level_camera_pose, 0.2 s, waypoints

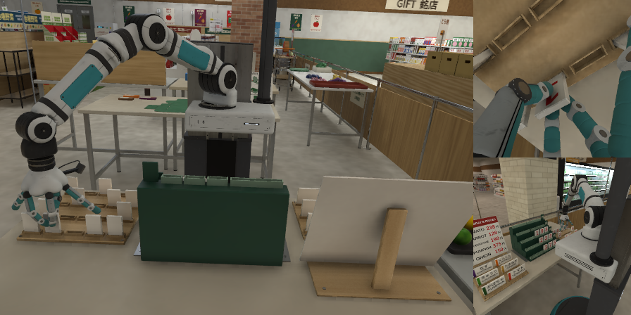R -471 486 811, 0 100 0, 0 0 -100, 7, tips 0 -12 147, 110 -36 132, 7 9 147, -7 9 147, -112 -36 129. Base. Camera 531, 1 34 94, 100 -4 0
R382622453500600500500500400007t500500500i500500500m500500500r500500500l500500500 B500500500

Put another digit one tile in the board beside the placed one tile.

R382622453500600500500500400000t500511493i495502504m494492494r504494495l506502505
